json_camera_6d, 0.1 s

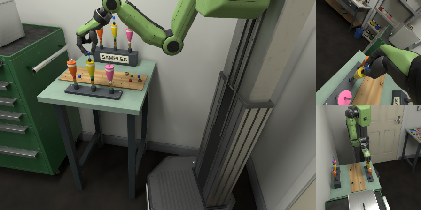R -286 -221 867, -7 81 59, -100 -4 -6, 7, tips 15 36 125, 24 58 125, 6 58 125, -10 40 65. Base. Camera 548, 7 -81 -59
{"arm": {"position": [-0.286, -0.221, 0.867], "rotation": [0.030, 0.591, -0.806, -0.997, -0.036, -0.063], "gripper": 0.007, "thumb": [0.015, 0.036, 0.125], "index": [0.024, 0.058, 0.125], "middle": [0.006, 0.058, 0.125], "ring": [-0.010, 0.040, 0.065]}, "base": [0.000, 0.000, 0.000]}

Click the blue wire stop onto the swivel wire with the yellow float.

{"arm": {"position": [-0.286, -0.223, 0.865], "rotation": [0.030, 0.591, -0.806, -0.997, -0.036, -0.064], "gripper": 0.000, "thumb": [0.016, 0.043, 0.122], "index": [0.023, 0.054, 0.125], "middle": [0.006, 0.055, 0.124], "ring": [-0.010, 0.040, 0.062]}, "base": [0.000, 0.000, 0.000]}
